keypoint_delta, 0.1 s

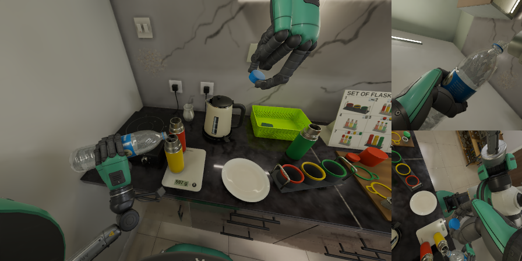R 127 93 271, -28 91 32, 33 40 -86, 23, tips 15 27 124, 24 65 125, 6 66 125, -10 43 56, -22 42 51. L -256 327 294, -42 0 91, -7 100 -3, 44, tips 21 -17 123, 19 -79 125, 3 -74 128, -12 -77 121, -28 -80 109. Base. Head 10 40. Camera 551, 0 67 74, 100 1 0

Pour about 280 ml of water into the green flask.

R500500499506506488496494514t502517495i498490497m500492498r500500500l500500500 L501497500500486500499516500t499456484i501517498m501523492r501505499l500501500 B500500500
